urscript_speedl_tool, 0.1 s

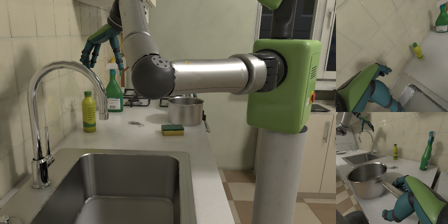R 123 355 1547, 16 75 -64, -91 -13 -38, 63, tips 15 8 124, 21 86 125, 4 86 125, -12 86 122, -27 88 109. L -200 109 931, 0 100 0, 92 0 -40, 96, tips 15 12 123, 21 -106 124, 4 -106 125, -13 -107 122, -28 -104 102. Camera 435, 1 27 96, 100 -2 0

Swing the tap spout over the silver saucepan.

speedl(in_tool([-0.002, 0.005, -0.002, 0.00, 0.00, 0.00]), a=5) # right
rq_move(89) # right
set_thumb([0.000, 0.000, 0.000]) # right
set_index([0.000, 0.000, 0.000]) # right
set_middle([0.000, 0.000, 0.000]) # right
set_ring([0.000, 0.000, 0.000]) # right
set_little([0.000, 0.000, 0.000]) # right
speedl(in_tool([0.000, 0.000, 0.000, 0.00, 0.00, 0.00]), a=5) # left
rq_move(0) # left
set_thumb([0.000, 0.000, 0.000]) # left
set_index([0.000, 0.000, 0.000]) # left
set_middle([0.000, 0.000, 0.000]) # left
set_ring([0.000, 0.000, 0.000]) # left
set_little([0.000, 0.000, 0.000]) # left
